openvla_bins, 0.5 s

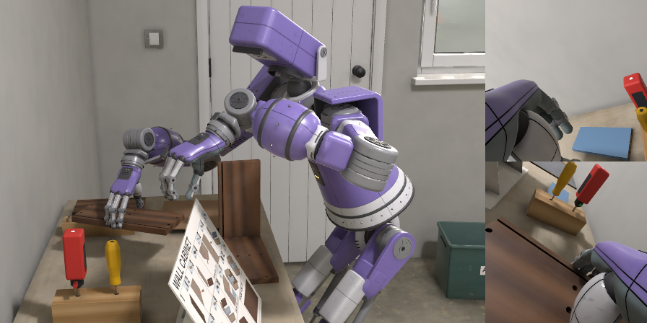R -309 154 1813, -1 96 26, -31 25 -92, 96, tips 15 -17 120, 21 113 120, 4 113 121, -13 112 119. L -132 66 1382, -20 97 15, 79 8 61, 34, tips 15 -22 124, 21 -71 125, 4 -71 125, -13 -71 121. Base. Camera 791, -1 -96 -29

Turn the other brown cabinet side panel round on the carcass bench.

99 122 105 127 195 147 255 128 128 128 128 128 128 128 128 128 128 128 128 128 128 128 128 128 128 92 128 128 128 128 128 128 128 128 128 128 128 128 128 128 128
